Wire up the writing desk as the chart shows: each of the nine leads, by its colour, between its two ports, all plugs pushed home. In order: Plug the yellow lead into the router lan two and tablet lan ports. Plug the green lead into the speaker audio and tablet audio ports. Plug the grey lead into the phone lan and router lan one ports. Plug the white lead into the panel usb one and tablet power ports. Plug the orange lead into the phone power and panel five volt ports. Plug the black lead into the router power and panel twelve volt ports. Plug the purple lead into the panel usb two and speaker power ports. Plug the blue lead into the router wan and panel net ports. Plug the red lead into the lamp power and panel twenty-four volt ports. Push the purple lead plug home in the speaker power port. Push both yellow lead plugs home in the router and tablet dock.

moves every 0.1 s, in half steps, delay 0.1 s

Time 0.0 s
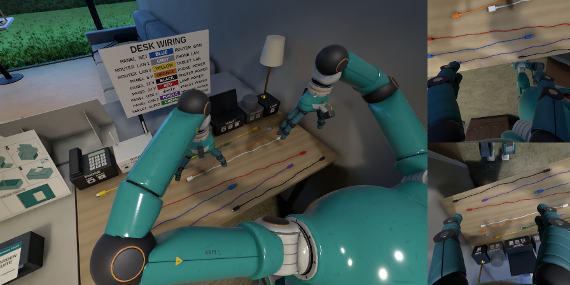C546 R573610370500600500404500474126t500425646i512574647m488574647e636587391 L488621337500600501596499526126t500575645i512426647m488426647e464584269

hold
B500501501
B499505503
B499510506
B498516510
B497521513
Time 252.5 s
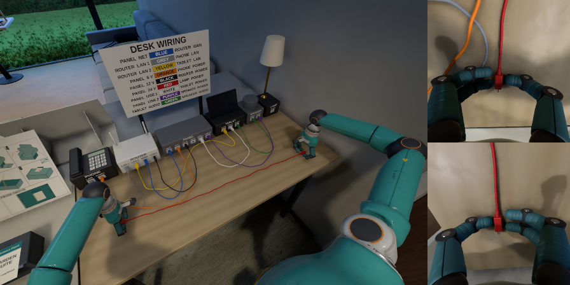C546 R610688409500600500461500592020t500481630i512518631m488518631e648615347 L409689322500600500539500408020t500519629i512482631m488482630e414627247

Ri500495500m500495500 Li500505500
Rt500504500i500495500m500495500 Lt500497500i500505500m500505500
Rt500503500i500495500m500495500 Lt500497500i500505500m500505500
Rt500498500i500495500m500499500 Lt500499500i500505500m500502500
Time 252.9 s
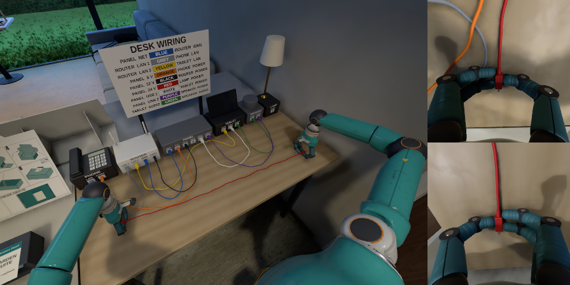C546 R610688409500600500461500592010t500486630i512513631m488513631e648615347 L409689322500600500539500408010t500514629i512487631m488488631e414627247

R500500500t500501498i500498499m500498499 Lt500501500i500501500
Rt500508494i500494496m500494496 Lt500495497i500505497m500505497
R500498500t500514491i500491494m500490494 L500498500t500488493i500510494m500510495
R500484500t500514491i500490493m500489493 L500486500t500485490i500513492m500513493
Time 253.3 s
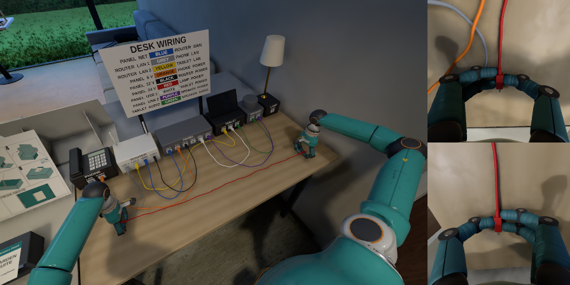C546 R610688409500600500461500592007t500486629i512511630m488511630e648615347 L409689322500600500539500408007t500514629i512490631m488489630e414627247

R497466500500496500500t500514492i500489494m500488494 L503470500500502500500
R485448494500484500500i500488493 L511456501500512500500t500485491e502476499
R471436489500474500500 L521446504500524500500
R459432486500468500500 L529440508500530500500
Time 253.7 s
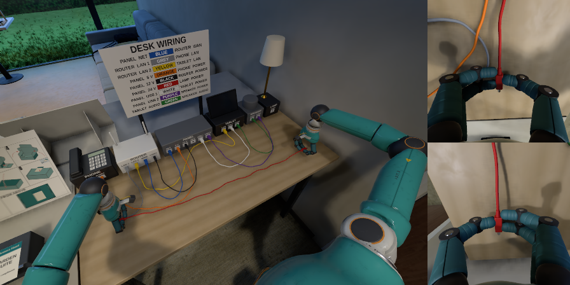C546 R608680408500600500454500589006t500487629i512511630m488511630e648614346 L411682322500600500533500406006t500513629i512489631m488490630e414624247

R449438484500466500500 L536442507500530500500
R438452480500464500500 L545448508500530500500
R430470476500464500500 L553458509500532500500
R423486474500466500500 L561470513500532500500
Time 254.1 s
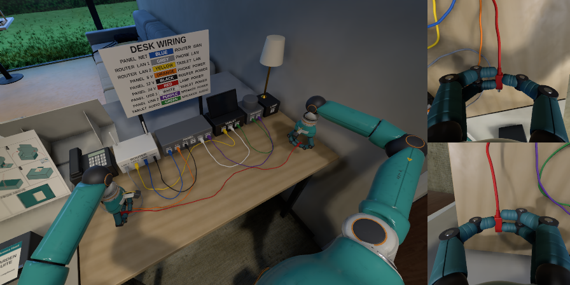C546 R596668404500600501432500574006t500487629i512511630m488511630e646613348 L419670324500600500511500401006t500513629i512489631m488490630e415620249

R421496473498466501500 L565484515499530498500
R421500473498466501500 L568494515499530498500
R422500472500466500500 L570498514500530500500e507496525
R422500472500466500500 L568500513500530500500e509496528
